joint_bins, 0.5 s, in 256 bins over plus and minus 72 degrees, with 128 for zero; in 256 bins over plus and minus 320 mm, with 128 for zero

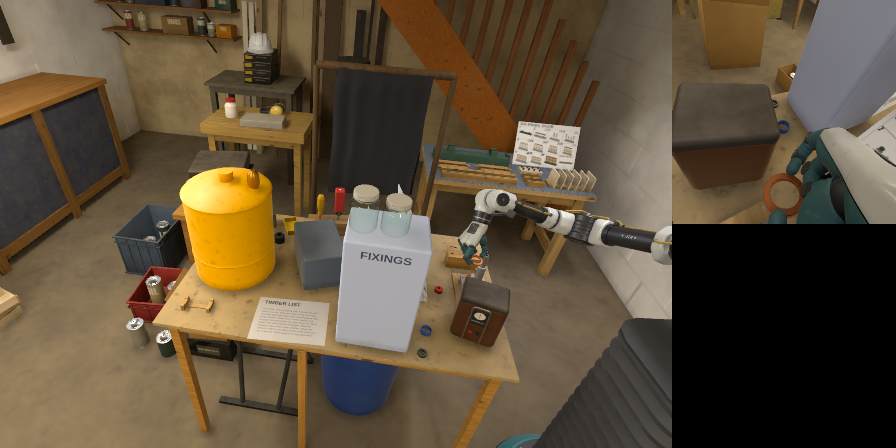R joints 19 60 85 92 -90 -27, 415 -463 200, -27 23 -94, 82 57 -10, 24, tips 17 20 107, 17 73 108, 6 45 63, -11 43 56, -22 42 51. Torso joints 408. Base. Camera 941 549 1038, -2 -82 -57, -100 -2 5

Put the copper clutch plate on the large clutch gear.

110 148 113 170 139 120 24 128 126 129 128 129 128 128 128 128 128 128 128 128 128 128 128 128 128 128
